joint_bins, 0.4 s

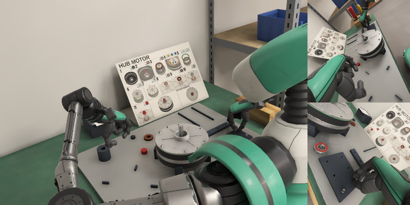R joints 80 86 -85 123 74 -42 12, 458 -269 38, 2 2 -100, 87 49 3, 3, tips 15 37 125, 24 54 126, 6 56 125, -10 40 66, -21 39 59. L joints 84 67 -60 100 111 -80 -39, 485 236 191, -1 0 -100, -31 95 0, 16, tips 17 -25 106, 17 -69 108, 6 -44 74, -10 -40 66, -21 -39 60. Torso joints 236. Base. Camera -269 554 742, 76 -46 -46, -56 -83 -9

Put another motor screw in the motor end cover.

127 128 127 127 127 129 128 0 128 129 128 128 127 128 128 128 127 128 128 126 128 128 127 128 128 128 128 128 128 128 42 128 128 128 128 128 128 128 128 128 128 128 128 128 128 128 128 128 128 128
